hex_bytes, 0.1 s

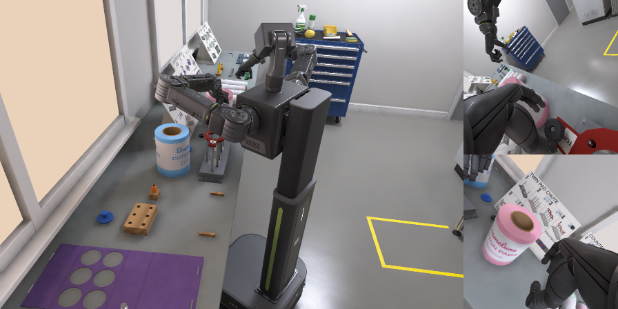R 106 689 1851, 0 100 0, -100 0 -6, 20, tips 14 16 91, 14 61 91, 5 36 62, -9 33 56, -18 33 50. L -8 737 1532, 0 100 -1, -45 -1 -89, 53, tips 8 -3 104, 20 -68 105, 5 -68 105, -9 -34 55, -18 -33 50. Base. Camera 1735, 3 55 84, 100 -5 0

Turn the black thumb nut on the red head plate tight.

800800800800800800BF08008008008008008008008008008008008008008008008107BA80280080080086F7FF7F17F9800800800800800800800800800800800800800800800
